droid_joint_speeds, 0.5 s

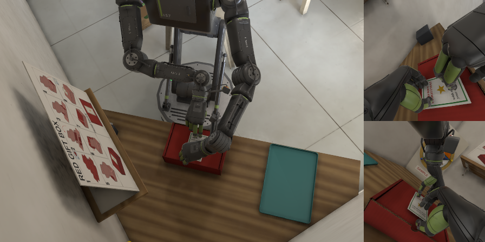R joints 66 -13 -87 76 4 -87 86, 522 187 949, 41 1 -91, 91 3 41, 30, tips 15 21 124, 23 66 125, 6 66 125, -10 41 65, -21 39 59. L joints 69 24 -50 44 89 -81 -65, 617 183 935, -4 -2 -100, -25 97 -1, 29, tips 15 -24 124, 21 -69 126, 4 -69 125, -12 -70 122, -27 -72 109. Torso joints 449. Base. Camera 1045 382 2315, -37 -18 -91, -25 96 -9

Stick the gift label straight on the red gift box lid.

[0.04, 0.62, -0.10, 0.94, -0.16, 0.00, 0.03, 0.58, 0.000, -0.001, 0.002, 0.000, 0.012, 0.000, 0.000, 0.013, 0.000, 0.000, -0.002, 0.002, 0.000, 0.000, 0.000, 0.00, 0.00, 0.00, 0.00, 0.00, 0.00, 0.00, 0.63, 0.000, 0.000, 0.000, 0.000, 0.000, 0.000, 0.001, -0.002, 0.000, 0.000, 0.000, 0.000, 0.000, 0.000, 0.000, 0.001, 0.000, 0.000, 0.000]
